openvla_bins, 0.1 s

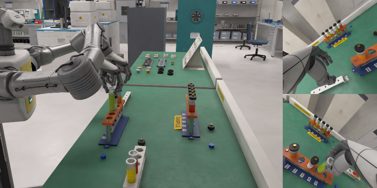R -129 -17 1121, 0 94 33, 99 4 -13, 18, tips 16 35 134, 26 68 136, 7 71 135, -11 47 60. L -114 -74 1381, 0 94 33, -100 -2 5, 44, tips 14 -20 134, 26 -81 135, 7 -81 135, -11 -43 71. Base. Camera 567, 0 -94 -33

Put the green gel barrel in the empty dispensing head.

128 132 130 128 128 128 9 128 128 128 128 128 128 128 128 128 128 128 128 128 128 128 128 128 128 109 128 128 128 128 128 128 128 128 128 128 128 128 128 128 128
